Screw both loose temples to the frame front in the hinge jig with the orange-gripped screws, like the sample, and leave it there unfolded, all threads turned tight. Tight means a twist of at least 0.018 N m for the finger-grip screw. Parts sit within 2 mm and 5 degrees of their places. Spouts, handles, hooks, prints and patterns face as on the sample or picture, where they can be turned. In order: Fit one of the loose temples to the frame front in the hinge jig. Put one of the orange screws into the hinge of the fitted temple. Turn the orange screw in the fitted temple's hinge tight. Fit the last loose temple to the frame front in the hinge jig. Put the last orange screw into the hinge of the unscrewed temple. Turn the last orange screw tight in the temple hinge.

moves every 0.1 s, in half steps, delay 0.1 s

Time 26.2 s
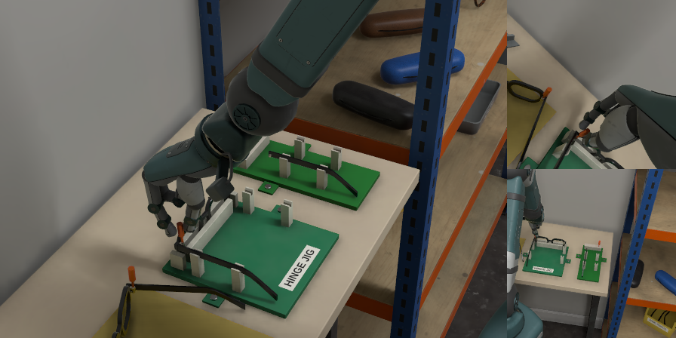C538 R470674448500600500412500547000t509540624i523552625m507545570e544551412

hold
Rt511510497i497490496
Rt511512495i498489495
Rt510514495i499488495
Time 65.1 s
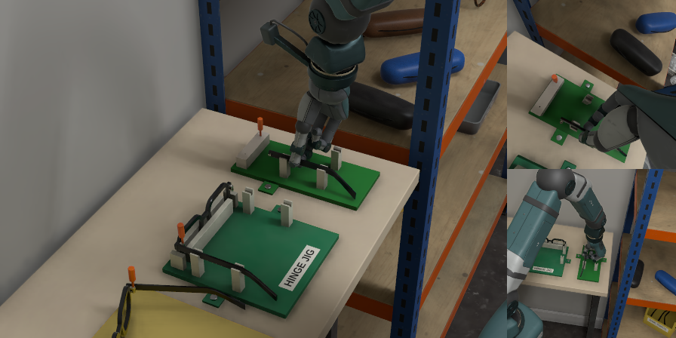C538 R510682490455581463549557566000t515539625i516557626m506544574e555558438

Rt501504498i501495498
Rt501507497i501490497m500500497
R500498500t501509496i502489496
R500496500m500500497
R498490499t501509497m500500497
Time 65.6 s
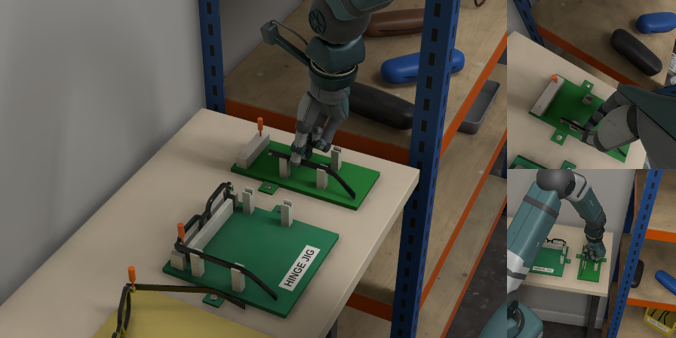C538 R510682490455581463549557566000t515540624i516555625m506544571e556558437

R499480497m500500497
R495470491m500500497
R489466480498500499500
R479468464498498499500m500500497
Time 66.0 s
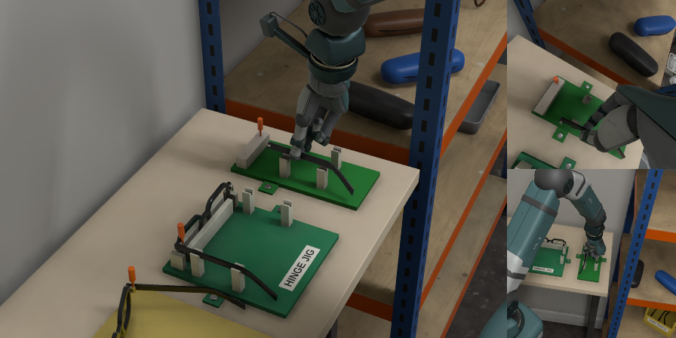C538 R509677489454581463549557566000t515541624i517555625m506544568e557555434

R466478445496496498500
R459488435495496498500m500500497
R459502435495496498500
R468512446m500501498
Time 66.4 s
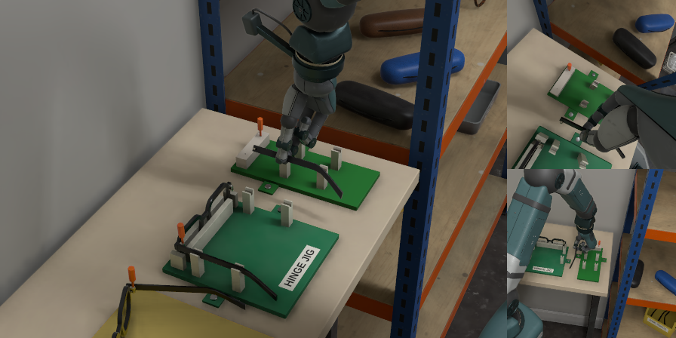C538 R502673477456581460548559565000t515541624i517555625m506544565e554552428

R478518461498498499500
R487520476498498499500
R493518490
R498512499
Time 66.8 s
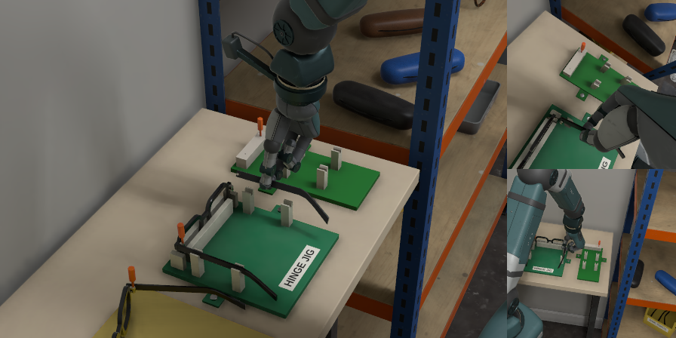C538 R498677470457580458548559565000t515541624i517555625m506545563e551553427

hold
hold
hold
R501504498498504499500
R501506498496508498500
